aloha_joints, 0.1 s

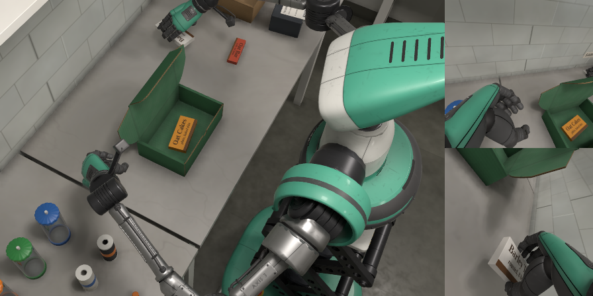R joints 78 45 -82 53 118 -45 -95, 685 -316 86, 48 -14 -87, 26 97 -1, 54, tips 15 10 124, 21 78 125, 4 78 125, -12 72 122, -28 90 109. L joints 37 67 -19 104 92 -64 36, 515 262 244, -7 -64 -76, -100 0 10, 30, tips 15 -24 124, 21 -69 125, 4 -69 125, -12 -70 122, -28 -72 109. Torso joints 285. Base. Camera 70 706 1321, 19 -48 -85, -89 -46 6
[0.644, 1.172, -0.333, 1.816, 1.608, -1.117, 0.626, 0.31, 0.015, -0.024, 0.124, 0.021, -0.069, 0.125, 0.004, -0.069, 0.125, -0.012, -0.070, 0.122, -0.028, -0.072, 0.109, 1.368, 0.784, -1.439, 0.919, 2.055, -0.777, -1.656, 0.56, 0.015, 0.010, 0.124, 0.021, 0.078, 0.125, 0.004, 0.078, 0.125, -0.012, 0.072, 0.122, -0.028, 0.090, 0.109, 0.285, 0.000, 0.000, 0.000]

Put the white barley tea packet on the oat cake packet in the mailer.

[0.643, 1.172, -0.333, 1.817, 1.607, -1.115, 0.626, 0.32, 0.015, -0.024, 0.124, 0.021, -0.069, 0.125, 0.004, -0.069, 0.125, -0.012, -0.070, 0.122, -0.028, -0.072, 0.109, 1.477, 0.859, -1.493, 1.041, 2.031, -0.813, -1.543, 0.40, 0.015, 0.018, 0.124, 0.021, 0.073, 0.125, 0.004, 0.075, 0.125, -0.012, 0.072, 0.122, -0.028, 0.090, 0.109, 0.286, 0.000, 0.000, 0.000]
